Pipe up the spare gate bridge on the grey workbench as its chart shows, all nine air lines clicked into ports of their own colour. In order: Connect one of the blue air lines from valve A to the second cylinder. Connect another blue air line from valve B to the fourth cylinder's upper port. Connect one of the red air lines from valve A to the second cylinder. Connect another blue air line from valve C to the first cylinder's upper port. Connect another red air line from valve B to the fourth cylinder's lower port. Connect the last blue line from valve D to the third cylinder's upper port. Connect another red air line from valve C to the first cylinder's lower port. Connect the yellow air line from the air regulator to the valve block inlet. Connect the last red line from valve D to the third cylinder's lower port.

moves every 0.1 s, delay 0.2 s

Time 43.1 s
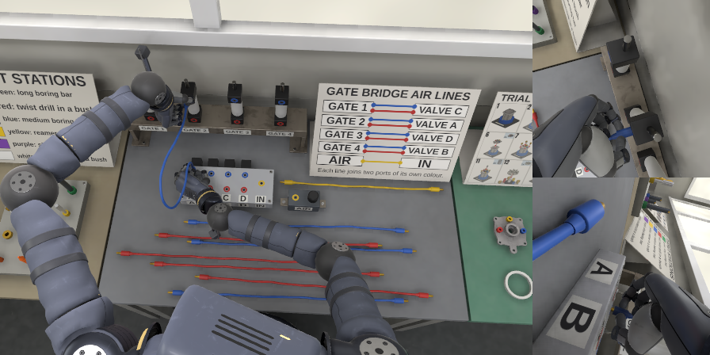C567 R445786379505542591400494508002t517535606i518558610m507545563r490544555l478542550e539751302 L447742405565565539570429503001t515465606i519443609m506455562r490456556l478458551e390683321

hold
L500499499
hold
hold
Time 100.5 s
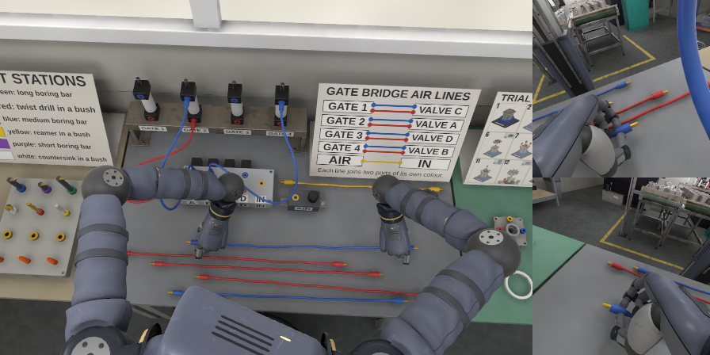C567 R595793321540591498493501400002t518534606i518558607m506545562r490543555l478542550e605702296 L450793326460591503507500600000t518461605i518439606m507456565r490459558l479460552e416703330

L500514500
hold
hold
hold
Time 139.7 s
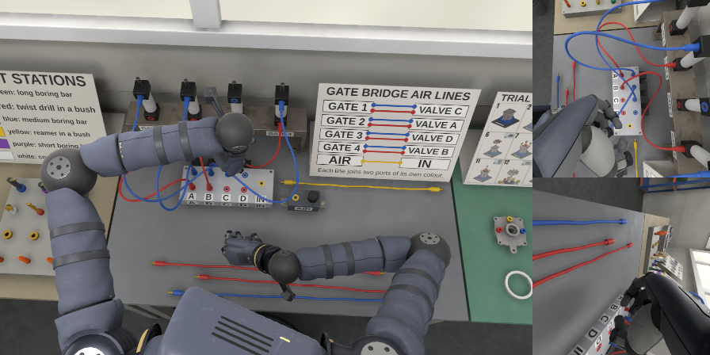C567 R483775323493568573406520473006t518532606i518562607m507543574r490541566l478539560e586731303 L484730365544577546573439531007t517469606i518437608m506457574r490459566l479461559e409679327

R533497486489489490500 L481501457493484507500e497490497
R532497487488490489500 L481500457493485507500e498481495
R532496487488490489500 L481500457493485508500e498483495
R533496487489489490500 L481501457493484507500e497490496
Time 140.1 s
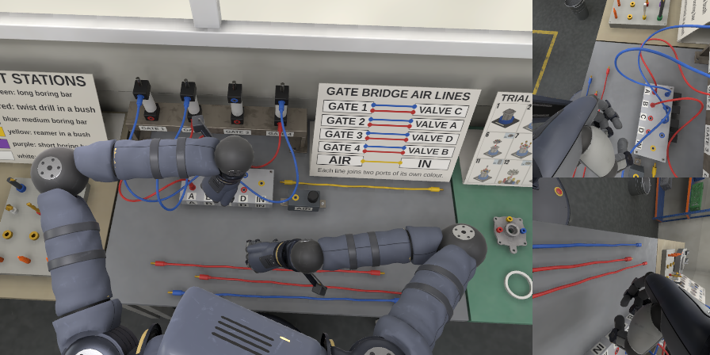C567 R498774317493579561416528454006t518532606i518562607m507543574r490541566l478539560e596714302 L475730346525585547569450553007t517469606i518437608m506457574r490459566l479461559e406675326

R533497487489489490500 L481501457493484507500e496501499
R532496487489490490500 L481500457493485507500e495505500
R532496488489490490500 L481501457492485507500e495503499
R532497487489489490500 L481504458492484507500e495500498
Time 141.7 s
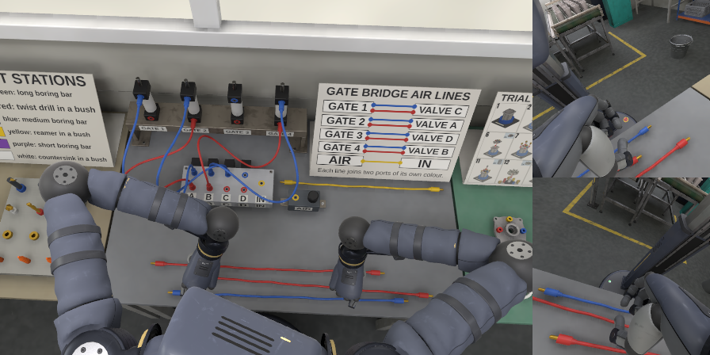C567 R557780293524597510477516404006t518532606i518562607m507543574r490541566l478539560e611694289 L451765298469594515520491598007t517469606i518437608m506457574r490459566l479461559e402691327

R533513491492492492500e504516492 L495537491496492504500e498531497
R531513491493492492500e502511495 L495535491497493503500e500527497
R527511492493493493500 L496531493498494502500e500521497
R519508494495494495500 L497522495498495502500
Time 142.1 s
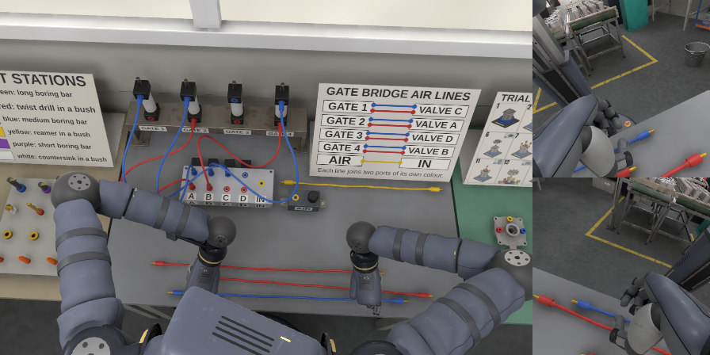C567 R572786289535594502491505401006t518532606i518562607m507543574r490541566l478539560e613699286 L448781294462592505508498600007t517469606i518437608m506457574r490459566l479461559e402702326

L498510498
R502500499499500499500
hold
hold
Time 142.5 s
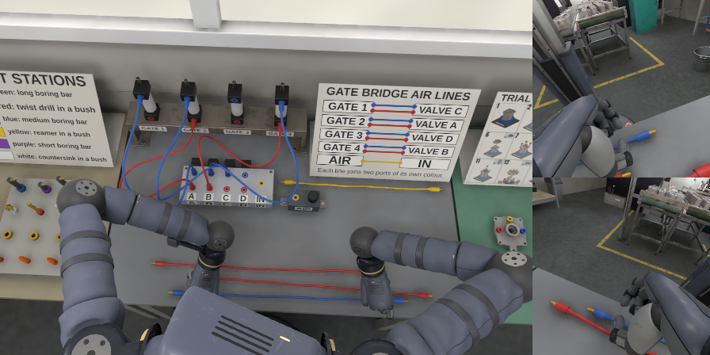C567 R578789287540592499498500400006t518532606i518562607m507543574r490541566l478539560e613701285 L446789292460591501503500600007t517469606i518437608m506457574r490459566l479461559e402709325

R506505500t500497500i500503500 L498501500t500502500i499498499
R512509500e505506490 L496503500
R516511500e506508487 L494504500
R517512499501501499500e505506489 L494504500i500499500
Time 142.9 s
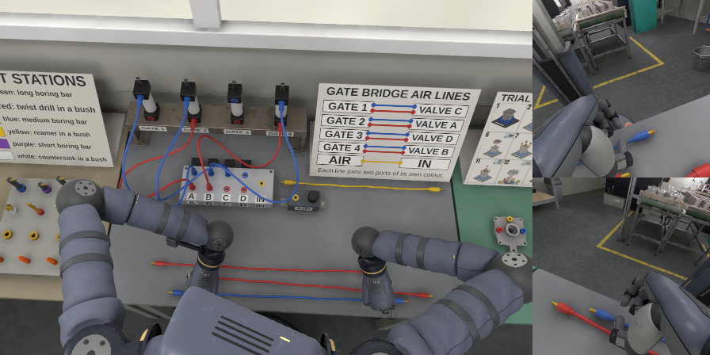C567 R580790287540591498497499400008t518530606i518564607m507543574r490541566l478539560e613702285 L446789292460592501503500600008t517470606i518436608m506457574r490459566l479461559e402709325

R511514499 L493504500
R503515498 L493505500
R499509493500501500500 L493505500501501500500
R499503487500503500500i499500500 L492505500
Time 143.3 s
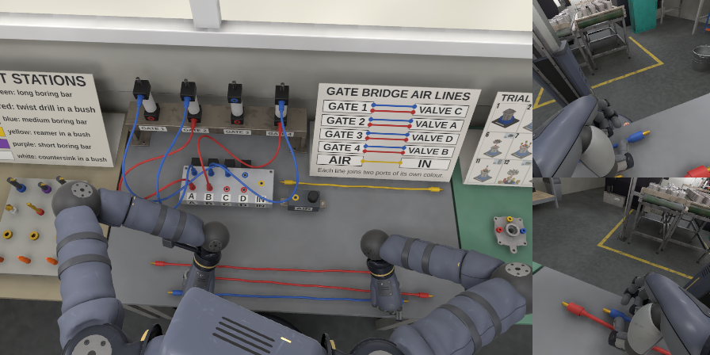C567 R586796287541591499496500400010t518529606i518565607m507543574r490541566l478539560e615705281 L443791292460592501503500600010t517471606i518435608m506457574r490459566l479461559e400710324

R500500489 L492505500
R500500496500501500500 L493506499
R499500504 L496510500
R500502508 L499514501
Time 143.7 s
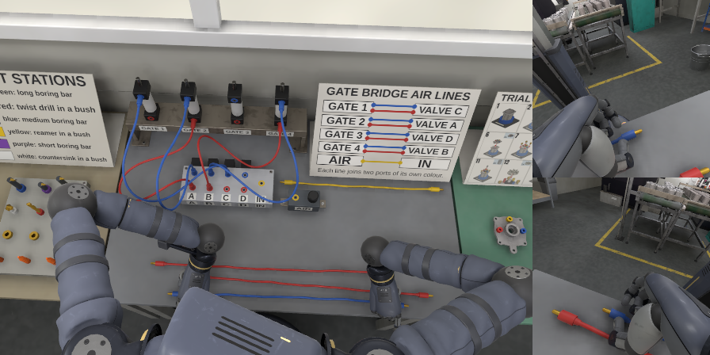C567 R586798283541591498493500400010t518529606i517565607m507543574r490541566l478539560e616706279 L440793292460591502504499600010t517471606i518435608m506457574r490459566l479461559e398710323

R500504506 L500513501
R500506502 L500510500
R500505500 L500506499
R500504499 L500504499
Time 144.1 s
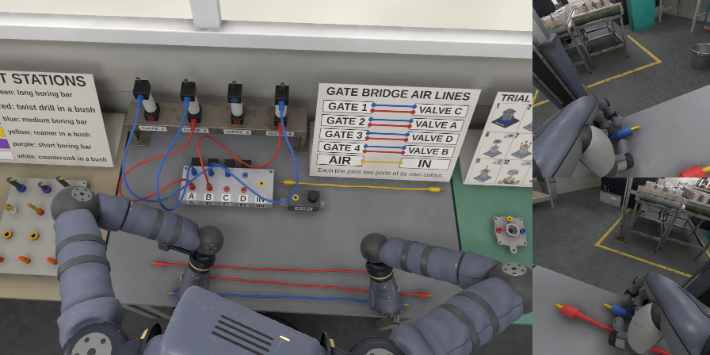C567 R586799285541591497493500400010t518529606i517565608m507543574r490541566l478539560e615706281 L439799292460591502504500600010t517471606i518435608m506457574r490459566l479461559e398713323

hold
Rt499500500
hold
Lt500501501
Rt499504500i501496500 Lt500496501i500503501
Rt499505500i501495500 Li500504501
Lt500496500i500505500
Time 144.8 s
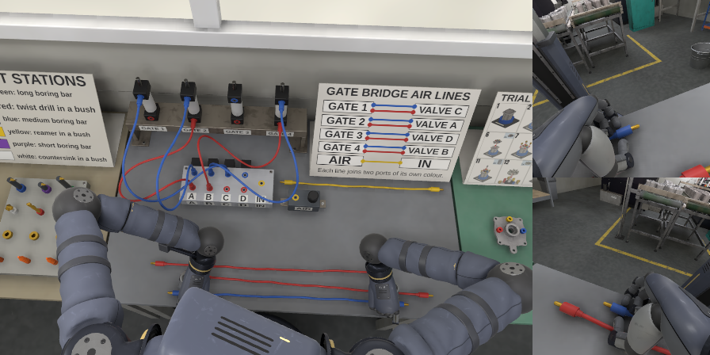C567 R586800285541591498493501400010t518529606i517565608m507543574r490541566l478539560e615707281 L439800292460592502504499600010t518471606i518435607m506457574r490459566l479461559e399714323

Rt499499500i500495500 Lt499497500i500505500
Ri500495500 Li500505500
Ri500495500 Lt499502500i500500501
Ri501495500 Lt500495497i501506497m500500498r500500499l500500499
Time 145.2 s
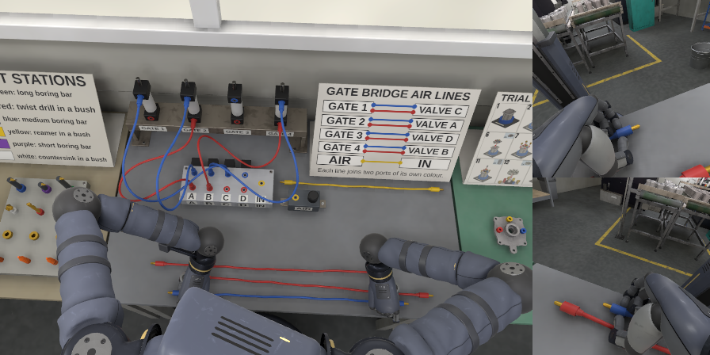C567 R586800285541591498493501400005t519531606i518560608m507543574r490541566l478539560e615707281 L439800292460592502504499600004t518467606i518440607m506457574r490459566l479461559e399714323

Ri500499500 Lt502487492i503512492m500500497r500500497l500500497
Rt500509498i501493496m500500499r500500499l501500499 Lt503481489i504517489m500500497l501500497
Rt501517494i503487491m500500497r500500497l501500497 Lt502485492i502514491m500500497r500500497
R501501500t501521490i504482487 L500499500t501488495i501513494m500500497r500500497l501499498
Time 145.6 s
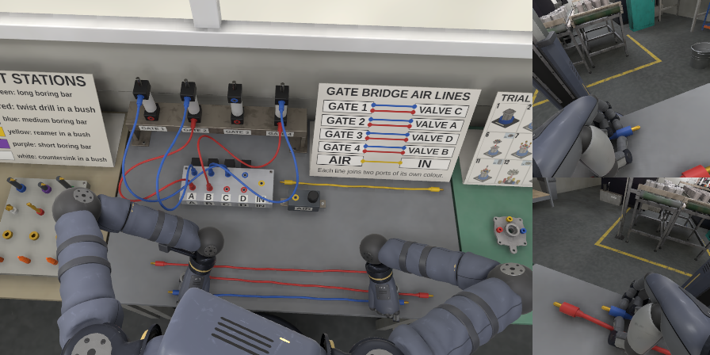C567 R586800285541591498493501400005t518529606i519555608m507543574r490541566l478539560e615707281 L439800292460592502504499600001t518465605i519442607m506457573r490459565l478461558e399714323

R500497499t501521489i504482487m500500497r500500497l501500497 L501495500t500492497i501509497m500500497l501500498
R499491498i504481486m500500497r500500497l501501497 L502489500t500493497i501508497m500500497r500500497l500500498
R498484499t502521488i505480486m500500497 L502483500t501493496i502508496m500500497l500500498
R497481500t501517490i503483489m500500497r500500497l500500498 L502481500m500500497r500499497l500500498
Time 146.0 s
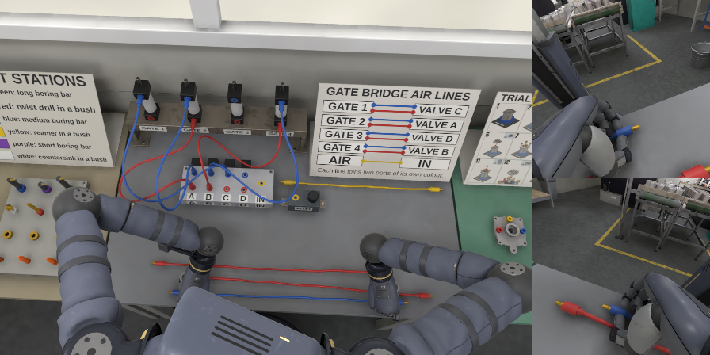C567 R586799285541591498493501400001t518533606i519555608m507543571r490540563l479539557e615707281 L439799292460592502504499600001t518465606i518442607m506457569r490459561l479460555e398714323

R498488500t501512493i503487492m500500497l500500498 L502488499
R499496500t500509495i502489494m500500497r500501497l500500498 Lm500499497r500499498l500499498
Rm500500497r500501497l500501498
Li501509495r499499498
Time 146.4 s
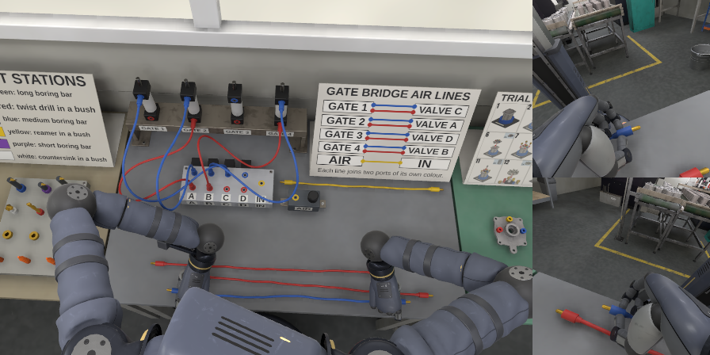C567 R585793285541591497493500400001t518533607i519556608m507543567r490540559l479540554e616704279 L440793292460592502504499600001t518465605i519442608m506457565r490459558l479460553e397710323

R500500500 L500500500
R499497500501501501500t501509495m500501499r500501499l500501499 L500498501500501500500
R496485502504504503500 L502489506501504499500
R492471504507507506500 L504479511503507497500
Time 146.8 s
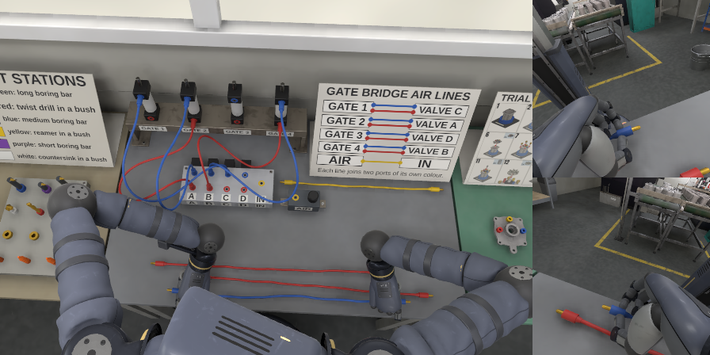C567 R585793285541591497493500400001t518533607i519556609m507543564r490541557l479540552e616704279 L440793292460591502504499600002t518465605i519442608m506456563r490458556l479459551e398710323

R490461504509509509500 L505471515504509496500
R489456504510510509500t501510494i503488493m500501499r499501499 L505468517504511495500
R489455505510511509500t501512493i503486491 L505467518504512495500
R488456506510511510500t501514492i503484490 L505466518505512495500e500471502
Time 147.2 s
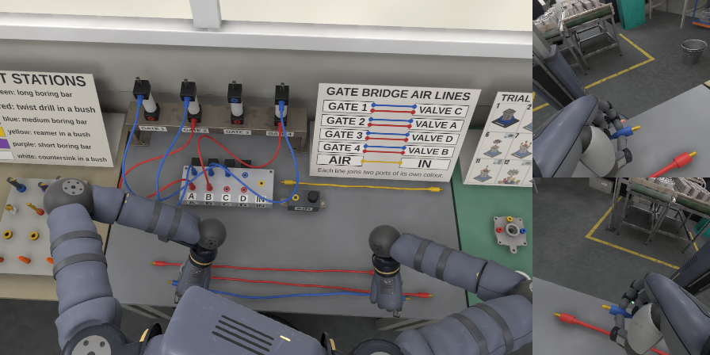C567 R581782287533594503484508402002t518533607i519556609m507544563r490542556l478541551e621699269 L442785297464593509513495599002t518465605i519442608m506456563r490458556l478459551e398704324

R486459506510510510500t501516490i504483488 L506466519505511495500
R483465507510510510500t501518489i504481487 L506466519505511495500
R476477511511511510500t502520487i504479485 L506466518504512495500
R469490514511511510500 L505467519504512495500
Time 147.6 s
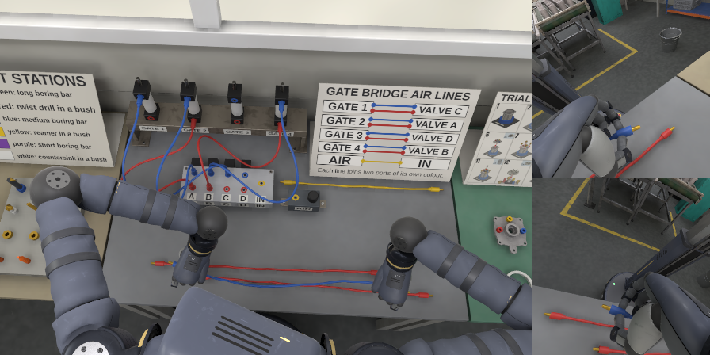C567 R575763289520597514466520408002t518533607i519555609m507545562r490543556l478541551e624695254 L445770305474594521530487595002t518465605i519442608m506456563r490458556l478459551e397692325

R464501516510511510500e499497510 L505467519505511495500t501491496i501509494m500499500r500499500l500499500
R461508518510511510500e498497516 L505466519505511495500t501493497i501508495
R459511519511511510500e498499519 L505466519505512495500
R458511518511511510500e498502520 L505467519505512495500
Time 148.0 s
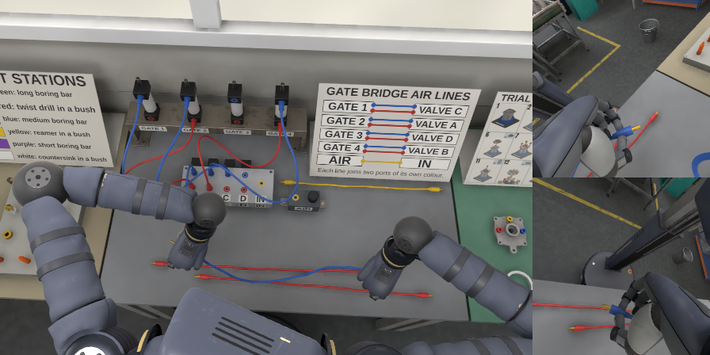C567 R562757295509596527448527419002t518534607i519555609m507545562r489543556l478541551e624693253 L448755314487594531544477587002t518465605i519442608m506455563r490458556l478459551e395682323

R458510518511510510500e496503522 L506467519505512495500
R459511518511510511500e494503524 L506467519504511495500t502491497i502509495
R459511519512511511500 L506469522504511494500t501492497i501508495
R459511519512511510500 L507473525505512494500i501508495
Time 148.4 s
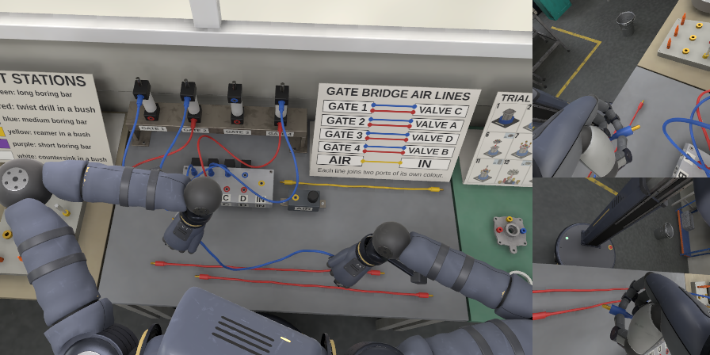C567 R544761304502591541432531433002t518534607i519555609m507545562r489543556l478541551e623694263 L450740322500592539557467575002t518466606i519442607m506455563r490457556l478458551e392673319

R458511518511510510500 L509480529505512495500
R458511518511510511500 L510487534505512495500
R458511518512510511500 L511492537505511495500t502491496i502509495
R458511516512510511500 L511496537505510495500
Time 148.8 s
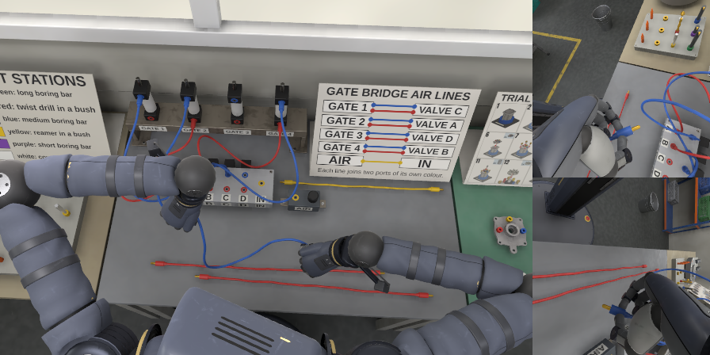C567 R526765313497583555418530451002t518534607i519556609m507545562r489543556l478541551e618697276 L454728333516589544566458562002t518466606i518442607m506455563r490457556l478458551e390669317

R457511516511511511500 L511498537505510495500t502489495i502511494e504502503
R457510516511511511500 L511499537505510495500t502487493i502513492e504502503
R457510516512511511500 L511498537505510495500t502485492i503514491
R458511517512511510500 L511498537505510495500t502483491i503516490
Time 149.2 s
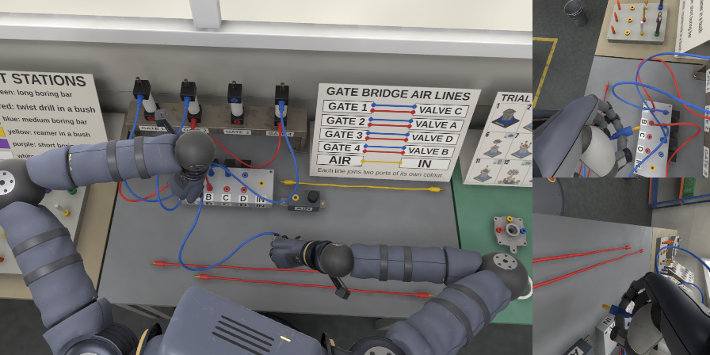C567 R508770321495573568408523469002t518534607i519556609m507545562r489543556l478541551e609712288 L460726350529584546571449548002t518466606i519443607m506455563r490457556l478458551e391670318

R459511518512511510500 L511498537505510495500t503481490i503517488
R460511521512510510500t502521486i505478484 L511499537504511495500t502480488i504519488
R467509530510509509500 L512500537504511495500
R477507539509508508500e473521503 L512502536505510495500
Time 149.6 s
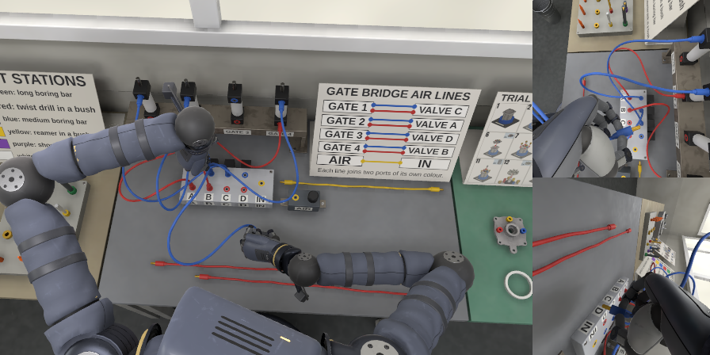C567 R490773329497560580401512488002t518534607i519556609m507545562r489543556l478541551e594734293 L465725366542578546574441533001t518465606i519443607m506455563r490457556l478458551e393673320

R489505546507506506500e483508506 L513509534505509495500
R498503549505504504500e490500508 L515518530504509496500
R502501550504503503500e493497510 L515526524504508496500
R503501550504503503500e492497510 L514531518504507496500
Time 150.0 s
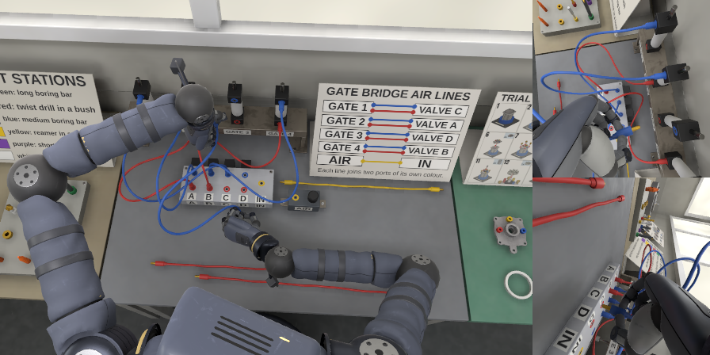C567 R480776345501549587400501500002t518534607i518555609m507545562r489543556l478541551e583744294 L470726382555572542573434517001t518465606i518443608m506455563r490457556l478458551e397677323

R503501548503503503500e490498509 L511531515503505497500
R502501544503503503500e488499508 L510528514502504498500
R502506535502502502500 L508520515501503498500
R502508525502501502500 L505511515
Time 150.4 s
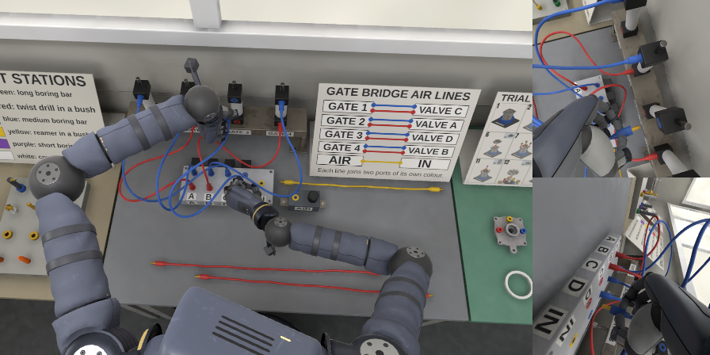C567 R481776367503545589400497505002t518534607i518555609m507545562r489543556l478541551e579743298 L476738391563567539571430506001t518465606i518443608m506455563r490457556l478458551e402685326

R501506513t502520488i505479486 L502504510t502481489i504518489
Rt502518489i504481487l500501500 L501500503501500500500t501486492i503514492m500500499r500499499l500500499
Rt501513493i503485491m500500499r500501499 L500499499t501490495i502510495r500499498
Rt501511494i503487493 Lr500499499
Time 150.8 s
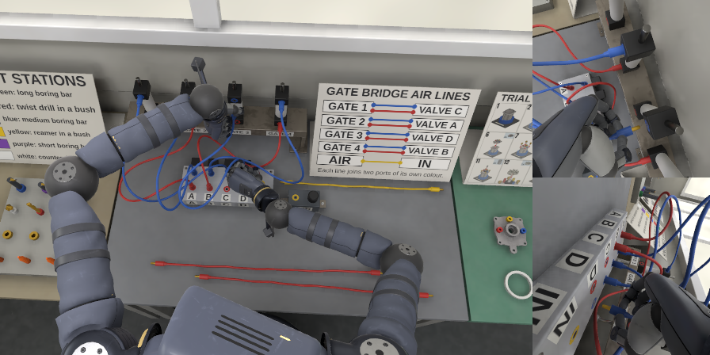C567 R482779379504543590400494507002t518534607i518555609m507545562r489543556l478541551e575744300 L479744397565566538570429504001t518465606i518443608m506455563r490457556l478458551e406688328

Lt501490495
Rm500500501
hold
hold
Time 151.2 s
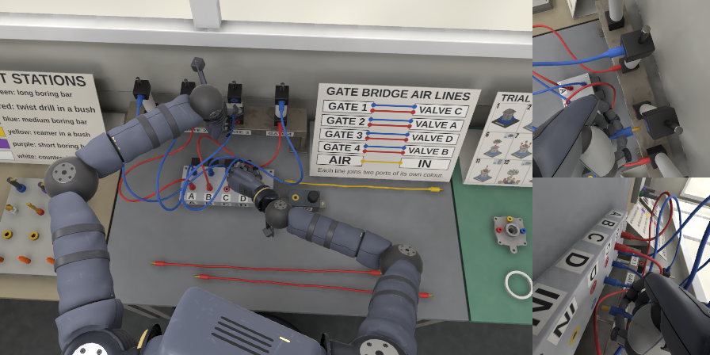C567 R482779379504542591400494507002t518533607i518555610m507545561r490543555l478542550e575744300 L478743397565566538570429503002t518465606i519443608m506455562r490456555l478458550e406688328

hold
hold
hold
hold
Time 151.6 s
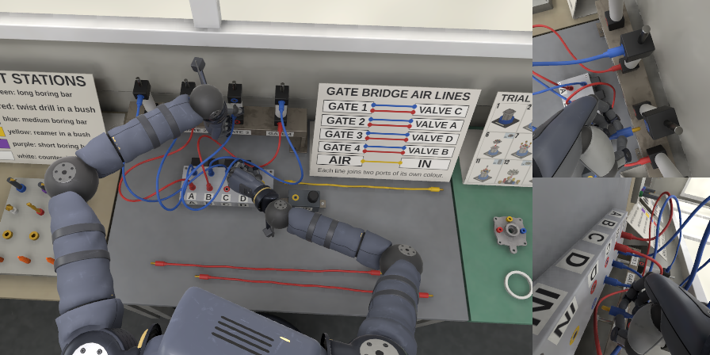C567 R482779379504542591400494507002t517533607i518555610m507545562r490543555l478542550e575744300 L478743397565566538570429503002t517465606i519443608m506455562r490456555l478458550e406688328

hold
hold
hold
hold
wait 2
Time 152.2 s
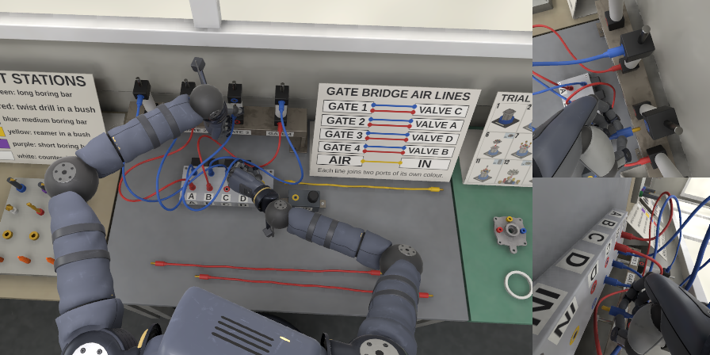C567 R482779379504542591400494507002t517533607i518555610m507545562r490543555l478542550e575744300 L478743397565566538570429503002t517465606i519443608m506455562r490456555l478458550e406688328

hold
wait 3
R499504499 L500499502
R499507498500501500500 L499498505
R499507498 L499498505
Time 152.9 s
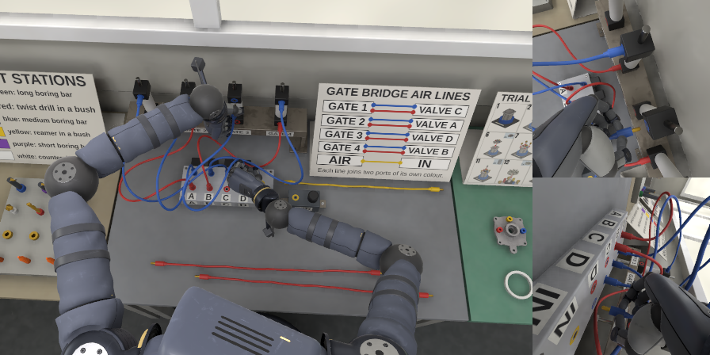C567 R482779379504542591400494507002t517533607i518555610m507545562r490543555l478542550e575744300 L478743397565566538570429503002t517465606i519443608m506455562r490456555l478458550e406688328

R500506499 L500499505
R500505499 L500499504501500500500
R500504500 L500500504
R500503500 L500500504
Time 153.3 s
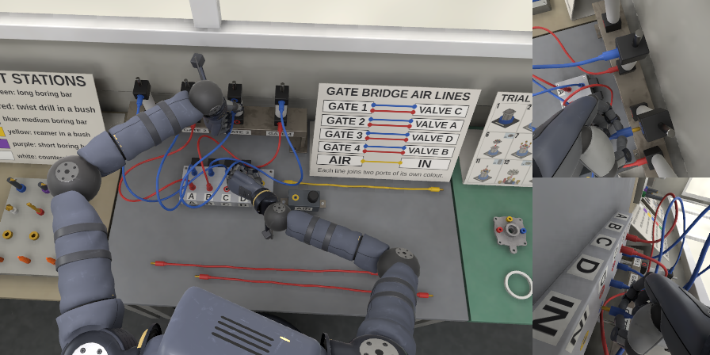C567 R482782378505542591401494508002t517533607i518555610m507545562r490543555l478542550e574747298 L478743400565566538570429503002t517465606i519443608m506455562r490456555l478458550e407688328

R500503500t501512493i503486491r500500501 L500500504
hold
Lt502489495i502511494m500500501r500501500l501500501
Rt502514492i503484490 Lt502487493i502513492
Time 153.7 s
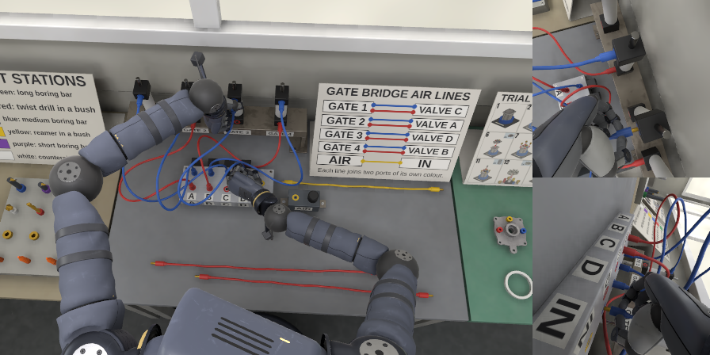C567 R482783378505542591401494508002t517533607i518555610m507545562r490543556l478542550e573747297 L478743401565565539570429502002t517465606i519443608m506455562r490456555l478458550e408689328

Rt503517490i504483488 Lt502485492i503515491
Rt503518489i504481487 Lt503483490i502517489
Rt503520487i504479485 Lt503481489i500518488
Rt503522486i505478483 Lt504479487i503520486
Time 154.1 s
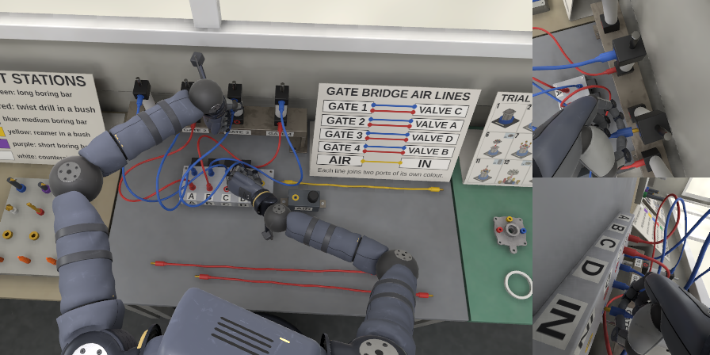C567 R481783378505542591401494508002t517533607i518555609m507545562r490543556l478542551e573748297 L478743401565565539570429503001t516465606i521443608m506455563r490457556l478458551e408689328

Lt503483491i503516490m500500499r500499500
Lt503488494i503512493r500499499l500499499
Lt503490495i502510494
hold
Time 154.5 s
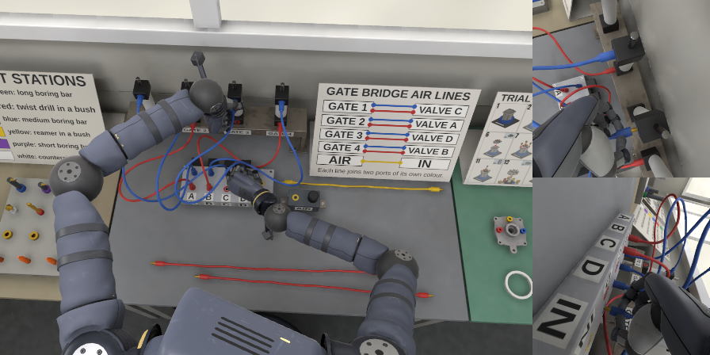C567 R482783378505542591401494508002t517533607i519555609m507545562r490543556l478542551e573748297 L478743401565565539570429502001t516465606i519443608m506455562r490457556l478458551e408689328

Ll500501501
Lt502488494i500512493r500500501
Lt502486492i500514491
Lt503484491i502516490
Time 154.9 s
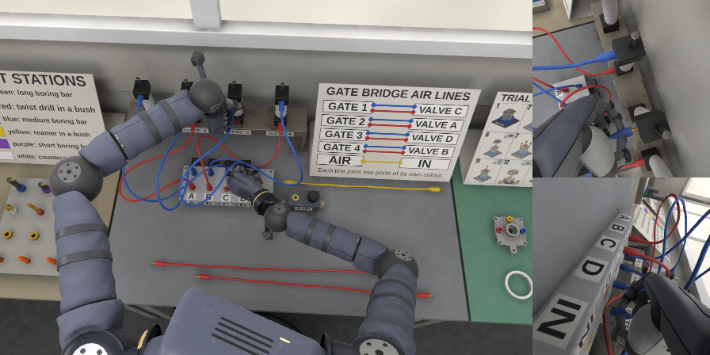C567 R482783378505542591401494508002t517533607i519555609m507545562r490543556l478542551e573748297 L478743401565565539570429503002t517465606i521443608m506455562r490456555l478458550e408689328

Lt503487493i503513493
Lt502488494i501512493
Lt502489494i502511494
Lt502490495i502510495
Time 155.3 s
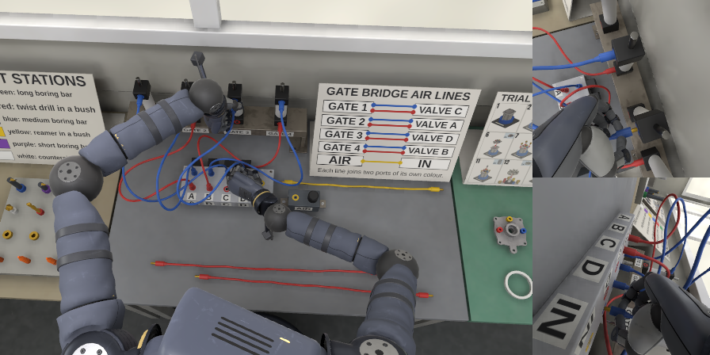C567 R482783378505542591401494508002t517533607i519555609m507545562r490543556l478542551e573748297 L478743401565565539570429502002t516465606i518443608m506455562r490456556l478458551e408689328

hold
R500504500 L501499503
R501508501 L501498507
R502511500 L501497510t503488494i503512493m500500501
R502511500 L502498511t503486493i503514492
R503511500 L502497510t503485492i501516490
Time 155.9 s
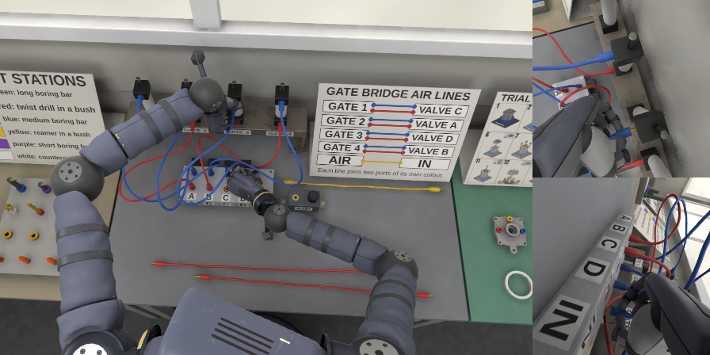C567 R482784378505542591401494508002t517533607i519555609m507545562r490543556l478542551e573748297 L478742402565565539570429502002t516465606i518443608m506455562r490456556l478458551e409689329

R504512500499500499500 L502496510t505483491i499518488l501500500
R504512501 L503498509t506482489i503520486
R504512502 L503499509t506481488i504521485
R504512503 L504501509
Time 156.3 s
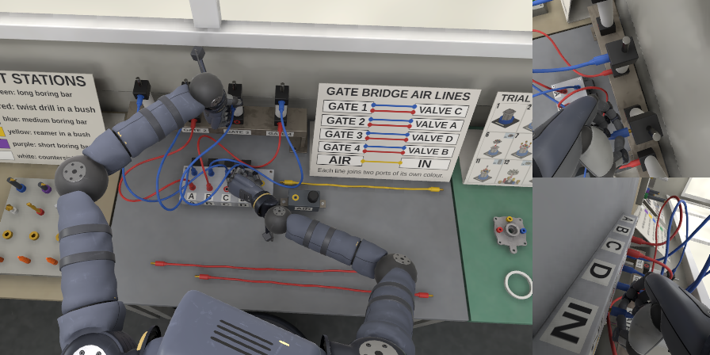C567 R482785377504541591401493508002t515534607i518556610m507545562r490543556l478542551e573749296 L478741404565566539570429503001t514464605i519442609m506455563r490456556l478458551e411689329

R503512504 L504501509t506481489
R503510503 L503501509
R502510502 L501500509
R502507501 L500500506
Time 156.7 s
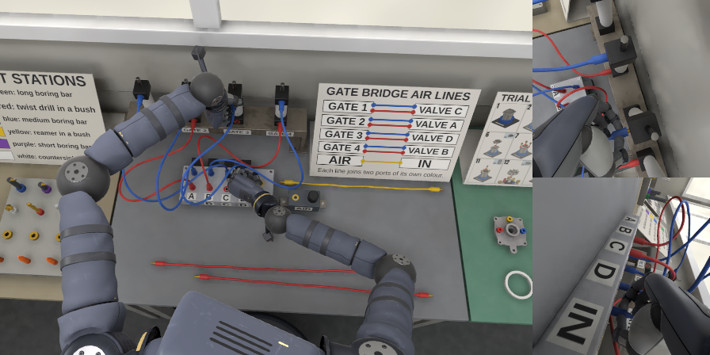C567 R482786378504542591400494508002t515534607i519556609m507545562r490543556l478542551e572750296 L479742404565566539570429503000t514463605i518442609m506455563r490456556l478458551e411689329

R502504501 L500501503
R501500502 L501502499
R500497502 L500502496
R500497501 L500502496i504520486
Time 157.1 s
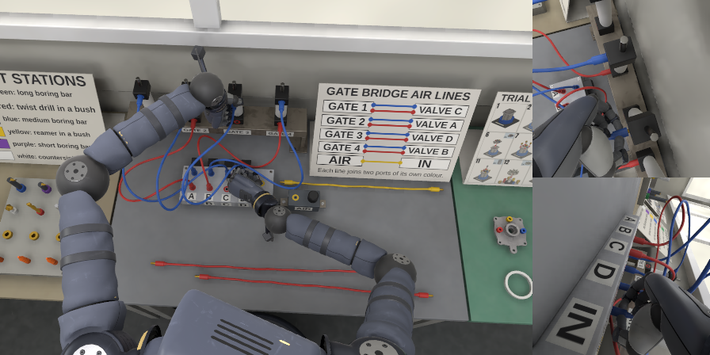C567 R482786378504542591400494508002t515534607i519556610m507545562r490543556l478542551e572749296 L478742404565565539570429503000t514464605i518442609m506455563r490456556l478458551e411689329

L501501496499500500500t504481489i504519487
Lt504480488i504520486
L500501497
Lt504480488
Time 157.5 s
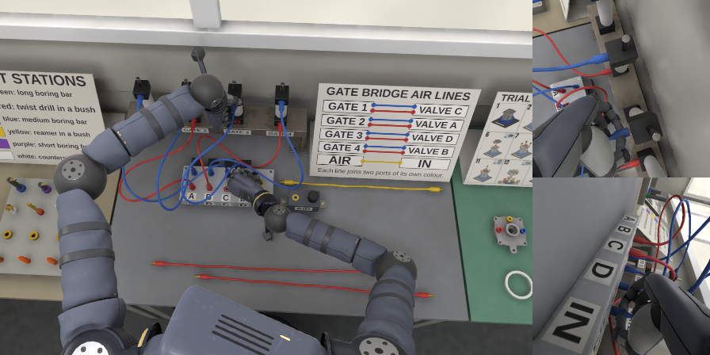C567 R482786378505543590400494508002t517534607i519555609m507545562r490543556l478542550e573749297 L478742404565565539570429503001t516464606i519442609m506455563r490456556l478458551e409689329

Rt503519489i504481487m500499502r500499501l501499501 Lt504483490i503517488m500501501r500501501l500500501
Rt502510494i502493493m500499505r500500503l501499503 Lt503492496i501508495m500501505r500502504l501502503
Rt501500499i500504498m499499510r500498508l501497506 Lt502502500i499498498m500502510r500502506l501503505
Rt501498499i499507498m499500507r500498505l500498505 L500501497t502504501i499495499m500501509r500502508l500501504
Rt500497500i498507500m500500506r500499503l500499504 Lt501504501i499495500m500502504l500501503
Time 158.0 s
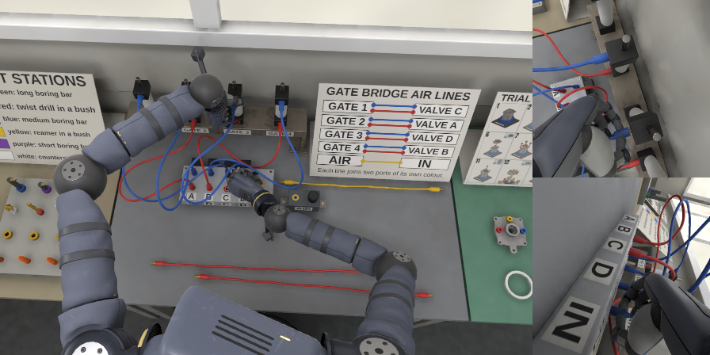C567 R482786378505542591400494508002t517534607i519556609m507544566r490543558l479541552e573749297 L478742404565565539570429503001t516465606i519442608m506456566r490458559l479460553e409689329

Rm500500502r500500502l500499503 Li499496501m500500502r500501503
Ri499501500m500500502l500500504 Li500499500r500500502l500500502
R500500500i500499500m500500501r500500502l500500505 Ll500500502
Rt500501500r500500502l500501504 Lt500499500i500501500m500499501
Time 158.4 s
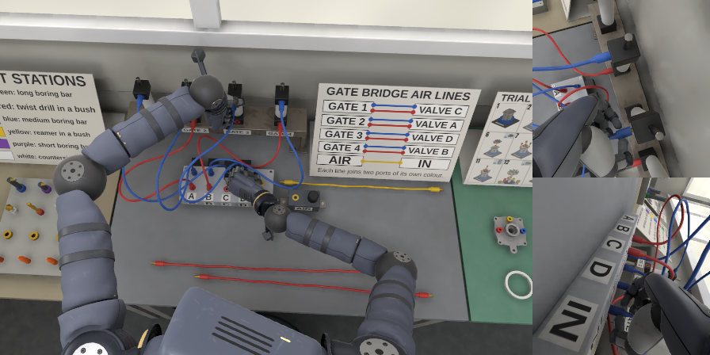C567 R482785378505542591400494508008t518531607i518564608m506544573r490541564l479539558e573749297 L478742403565565539570429503007t518469607i518437608m507457573r490460565l479461557e409689329

Rr500499501l501500503 Ll500500502
Rr500499501
hold
hold
